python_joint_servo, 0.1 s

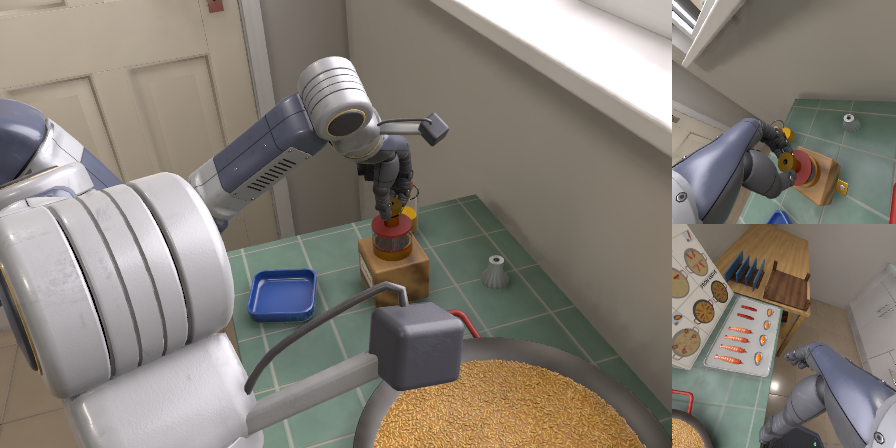R joints -55 83 66 108 -97 -87 44, 458 -257 279, 25 18 -95, -2 -98 -19, 96, tips 15 -12 123, 21 106 124, 4 106 125, -13 107 122, -28 104 102. L joints 20 39 -20 90 -21 -108 53, 537 348 155, 1 0 -100, -42 -91 0, 21, tips 15 -29 124, 24 -64 125, 7 -65 125, -10 -43 56, -22 -42 51. Torso joints 572. Base. Camera 481 -352 633, -3 81 -58, 100 -3 -8
right.servo_j([-0.952, 1.443, 1.145, 1.879, -1.698, -1.521, 0.771])
right.gripper.move(0.096)
right.move_thumb(0.015, -0.012, 0.123)
right.move_index(0.021, 0.106, 0.124)
right.move_middle(0.004, 0.106, 0.125)
right.move_ring(-0.013, 0.107, 0.122)
right.move_little(-0.028, 0.104, 0.102)
left.servo_j([0.353, 0.688, -0.352, 1.571, -0.358, -1.880, 0.926])
left.gripper.move(0.021)
left.move_thumb(0.015, -0.029, 0.124)
left.move_index(0.024, -0.064, 0.125)
left.move_middle(0.007, -0.065, 0.125)
left.move_ring(-0.010, -0.043, 0.056)
left.move_little(-0.022, -0.042, 0.051)
torso.move(0.572)
base.move(0.000, 0.000, 0.000)

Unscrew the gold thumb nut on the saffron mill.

right.servo_j([-0.951, 1.443, 1.145, 1.880, -1.698, -1.521, 0.769])
left.servo_j([0.282, 0.748, -0.327, 1.461, -0.446, -1.983, 1.117])
left.gripper.move(0.006)
left.move_thumb(0.018, -0.046, 0.119)
left.move_index(0.022, -0.055, 0.123)
left.move_middle(0.006, -0.055, 0.122)
left.move_ring(-0.011, -0.043, 0.056)
